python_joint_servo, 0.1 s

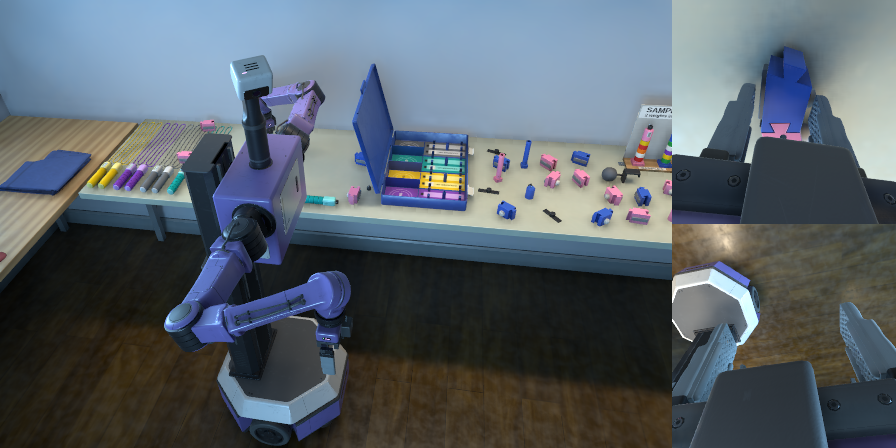R joints 103 102 96 117 43 139 142, 350 -482 250, 0 0 -100, 0 -100 0, 94. L joints 143 82 -117 70 97 -80 -86, -192 715 44, 0 0 -100, 67 -74 0, 49. Torso joints 688. Base. Camera 553 -1231 1298, -18 74 -65, 98 19 -5
right.servo_j([1.804, 1.788, 1.680, 2.036, 0.750, 2.429, 2.474])
right.gripper.move(0.094)
left.servo_j([2.503, 1.437, -2.038, 1.221, 1.693, -1.396, -1.500])
left.gripper.move(0.049)
torso.move(0.688)
base.move(0.000, 0.000, 0.000)

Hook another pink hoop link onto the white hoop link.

left.servo_j([2.500, 1.426, -2.047, 1.229, 1.700, -1.412, -1.497])
